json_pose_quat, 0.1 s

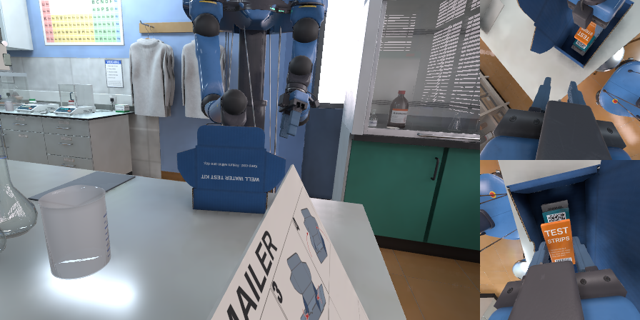R 564 -97 890, 0 0 -100, 99 -11 0, 49. L 532 74 1023, 40 -20 -89, -89 -30 -33, 36. Base. Camera 1396 -112 1167, -96 4 -26, 4 100 3
{"right": {"position": [0.564, -0.097, 0.890], "rotation": [0.000, -0.746, -0.665, -0.002], "gripper": 0.049}, "left": {"position": [0.532, 0.074, 1.023], "rotation": [0.043, -0.774, 0.590, -0.226], "gripper": 0.036}, "base": [0.000, 0.000, 0.000]}

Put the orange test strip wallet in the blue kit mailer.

{"right": {"position": [0.564, -0.096, 0.883], "gripper": 0.041}}
